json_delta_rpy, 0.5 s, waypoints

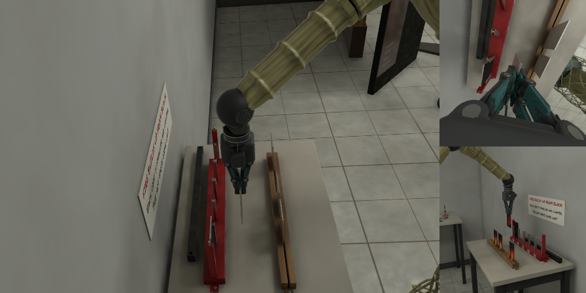R 774 82 259, -1 2 -100, -97 -24 1, 3. Base. Camera 578 829 1009, 24 -74 -63, -96 -25 -7

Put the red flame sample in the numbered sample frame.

{"arm": {"position": {"x": 80.9, "y": -11.0, "z": -1.7}, "rotation": {"roll": -0.2, "pitch": -0.3, "yaw": 0.0}, "grip": 0.00}, "base": {"forward": 0.4, "left": 0.0, "turn_left": 0.0}}
